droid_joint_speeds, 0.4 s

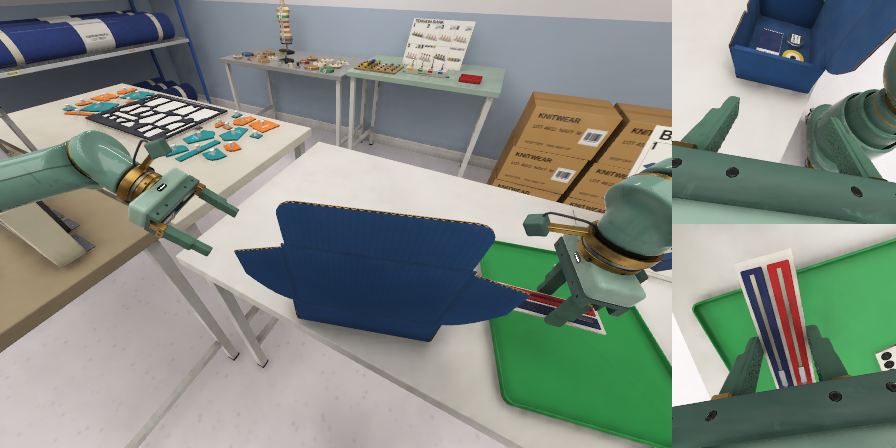R joints 112 67 -104 120 -120 101 -57, 436 -306 911, 0 0 -100, 98 -20 0, 47. L joints 98 70 -94 94 -60 81 -107, 488 265 957, -5 -82 -58, -100 6 1, 89. Torso joints 250. Base. Head 7 44. Camera 186 11 1288, 71 9 -69, 13 -99 0

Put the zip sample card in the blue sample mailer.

[-0.03, -0.90, 0.12, -0.61, 0.19, 0.00, 0.04, 0.69, 0.00, 0.00, 0.00, 0.00, 0.00, 0.00, -0.01, 0.19, 0.001, 0.000, 0.000, 0.000, 0.00, 0.00]
